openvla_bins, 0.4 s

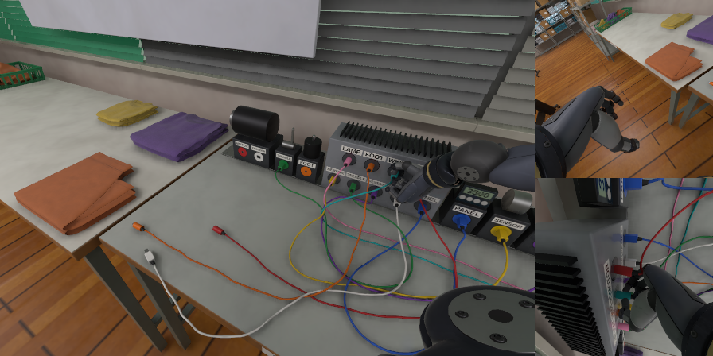R 319 -10 623, -34 -36 87, 16 89 43, 0, tips 13 36 105, 18 58 108, 6 45 63, -10 43 56, -22 42 51. L -522 140 163, 16 64 75, 78 39 -49, 51, tips 15 -2 124, 15 -92 125, 6 -43 74, -10 -40 66, -21 -39 59. Base. Head -31 38. Camera 1302, 0 -79 -61

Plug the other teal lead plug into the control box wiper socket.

128 128 128 128 128 128 30 127 107 138 123 150 138 128 128 136 128 127 133 129 127 133 128 128 128 128 128 128 135 128 128 128 128 128 128 128 128 128 128 128 128 128 128 128 128 128 128 128 128
